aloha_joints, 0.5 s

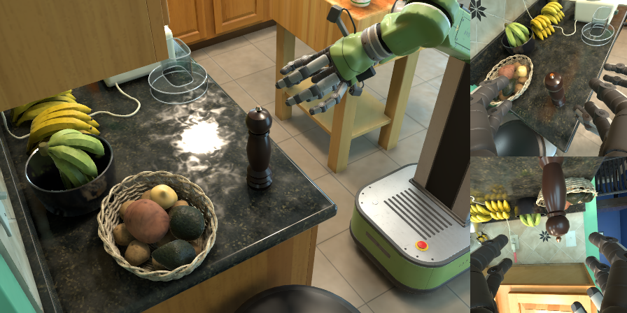R joints -38 40 -18 95 108 73 121, 709 76 224, 95 -13 -28, 16 98 8, 106, tips 18 -61 147, 18 61 147, -18 61 147, -18 -61 147. L joints 11 45 32 46 78 -110 64, 767 153 312, 50 -60 -63, -84 -50 -19, 105, tips 18 60 146, 18 -60 147, -18 -60 147, -18 60 147. Torso joints 792. Camera 1245 785 844, -34 -65 -68, -87 49 -4
[0.184, 0.778, 0.554, 0.804, 1.369, -1.924, 1.115, 0.83, 0.018, 0.060, 0.146, 0.018, -0.060, 0.147, -0.018, -0.060, 0.147, -0.018, 0.060, 0.147, -0.668, 0.697, -0.317, 1.655, 1.882, 1.274, 2.119, 0.84, 0.018, -0.061, 0.147, 0.018, 0.061, 0.147, -0.018, 0.061, 0.147, -0.018, -0.061, 0.147, 0.792]

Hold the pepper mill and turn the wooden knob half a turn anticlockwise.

[0.195, 0.848, 0.484, 0.758, 1.434, -1.882, 0.957, 0.84, 0.018, 0.061, 0.146, 0.018, -0.061, 0.147, -0.018, -0.061, 0.147, -0.018, 0.061, 0.147, -0.673, 0.689, -0.328, 1.605, 1.879, 1.082, 2.160, 0.84, 0.018, -0.061, 0.147, 0.018, 0.061, 0.147, -0.018, 0.061, 0.147, -0.018, -0.061, 0.147, 0.792]
